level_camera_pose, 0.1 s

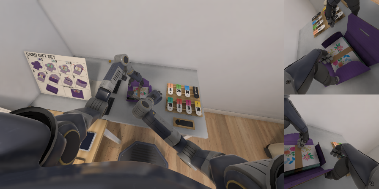R 66 580 344, 3 95 32, 67 -26 70, 61, tips 15 9 125, 21 84 125, 4 85 125, -12 86 121, -27 87 109. L -55 602 468, -22 98 0, -98 -22 -1, 61, tips 15 -9 124, 21 -85 125, 4 -85 125, -12 -86 122, -27 -87 109. Base. Head 10 57. Camera 643, 0 84 54, 100 0 0
R516645336503595532567474570061t500500500i500500500m500500500r500500500l500500500 L486651367478598500402478499061t500500500i500500500m500500500r500500500l500500500 B500500500 E500500

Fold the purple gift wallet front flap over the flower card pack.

R517645337502596529568478570060t500501499 L486652367476597500403476499063i500495500r500499500
